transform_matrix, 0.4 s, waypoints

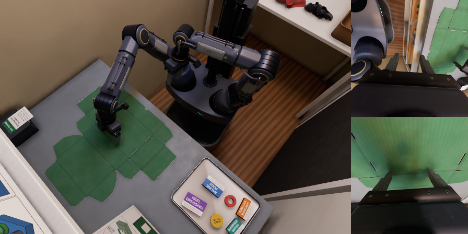R 605 -197 29, 27 -4 -96, 15 99 0, 100. L 252 -81 137, 26 -4 -97, 96 -14 26, 56. Base. Camera 710 237 947, -34 -23 -91, -56 83 0
right matrix: -0.952 0.148 0.268 0.605 0.143 0.989 -0.040 -0.197 -0.271 0.001 -0.963 0.029; gripper: 0.100
left matrix: 0.144 0.956 0.256 0.252 0.990 -0.139 -0.035 -0.081 0.002 0.258 -0.966 0.137; gripper: 0.056
base: 0.000 0.000 0.000

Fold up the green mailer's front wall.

right matrix: -0.951 0.148 0.272 0.588 0.143 0.989 -0.040 -0.194 -0.275 0.001 -0.962 0.010
left matrix: 0.144 0.927 0.346 0.244 0.990 -0.135 -0.048 -0.080 0.002 0.349 -0.937 0.108
